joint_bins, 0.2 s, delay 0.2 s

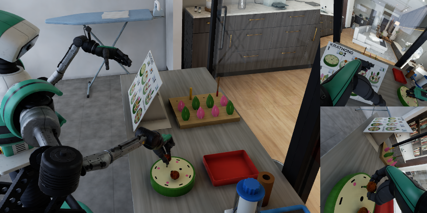R joints 90 107 -104 122 85 -31 -42, 406 -422 91, 27 -28 -92, 69 73 -2, 25, tips 15 24 125, 24 63 126, 6 63 125, -10 42 59, -22 41 54. L joints 43 21 -17 115 61 -76 59, 503 8 325, -12 -85 -51, -99 13 2, 96, tips 15 12 123, 21 -106 124, 4 -106 125, -13 -107 122, -28 -104 102. Torso joints 260. Base. Camera -154 -1039 867, 55 64 -54, 74 -67 -3

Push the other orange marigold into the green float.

128 128 128 128 128 128 127 24 128 128 128 128 128 128 128 128 128 128 128 128 128 128 128 128 128 128 128 128 128 128 255 128 128 128 128 128 128 128 128 128 128 128 128 128 128 128 128 128 128 128
